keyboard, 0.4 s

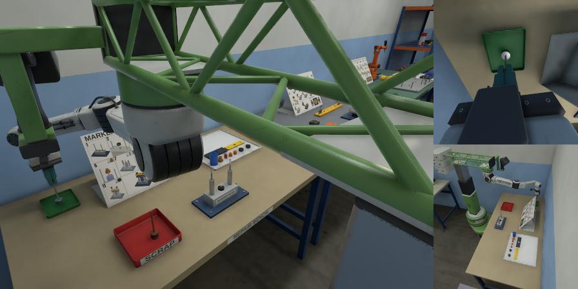R -637 568 812, 0 100 -1, 68 0 73, 5. Base. Camera 1484, 0 45 89, 100 0 0

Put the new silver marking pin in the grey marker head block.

> d12 r44 s18 q1 x5
